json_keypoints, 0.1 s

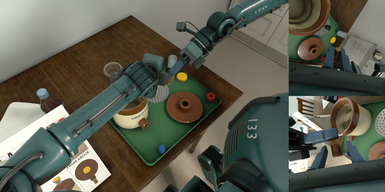R 392 -8 222, 15 79 -59, 37 -60 -71, 50. L 421 12 224, 37 -61 -70, 35 -61 71, 14. Base. Camera 123 305 707, 44 -36 -82, -65 -76 -2
{"right": {"points": [373.3, -103.3, 292.6, 378.7, 13.0, 247.0, 404.4, -29.2, 196.8]}, "left": {"points": [376.9, 85.2, 308.6, 427.4, 1.8, 236.6, 415.5, 22.8, 212.2]}, "base": [0.0, 0.0, 0.000]}

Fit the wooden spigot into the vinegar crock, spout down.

{"right": {"points": [372.9, -102.9, 292.6, 378.6, 13.4, 247.0, 404.3, -28.9, 196.8]}, "left": {"points": [376.9, 85.3, 308.6, 424.9, 6.2, 231.5, 418.0, 18.5, 217.3]}}
